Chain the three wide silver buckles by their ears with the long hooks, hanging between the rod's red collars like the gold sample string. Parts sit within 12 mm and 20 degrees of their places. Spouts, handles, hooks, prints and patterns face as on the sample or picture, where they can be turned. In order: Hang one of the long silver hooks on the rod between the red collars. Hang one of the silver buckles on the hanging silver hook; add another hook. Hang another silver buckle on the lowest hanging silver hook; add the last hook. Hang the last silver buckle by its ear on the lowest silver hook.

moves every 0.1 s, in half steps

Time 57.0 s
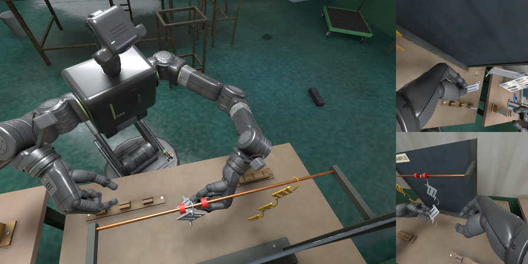C553 R452614292569571517524500403010t515529624i516564625m507544574r490540566l479539559e346619292 L501634293405522480470434569000t515460625i521447626m504446626r487453621l473451609e536634395

L503508484497502503500
L503510486
L502510488497500501500
L503510491494498498500
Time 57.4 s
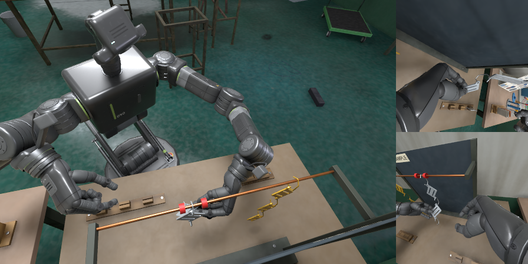C553 R452614291569571517524500403010t515529624i516564625m507544574r490540566l479539559e346619292 L501636290404521481472434570000t515460625i521447626m504446626r487453621l473451609e534635392

L503510492491500497500
L503508491484500497500
L504506489478500496500
L504506489472500494500
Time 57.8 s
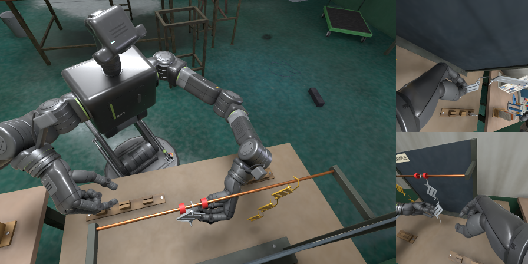C553 R452614292569571517524500403010t515529624i516564625m507544574r490540566l479539559e346619292 L502639287405521479470442576000t515460625i521447626m504446626r487453621l473451609e533639392

L504506489469500491500
L502504488467500491500e499528508
L504504489463498491500e499532510
L503504491462498493500
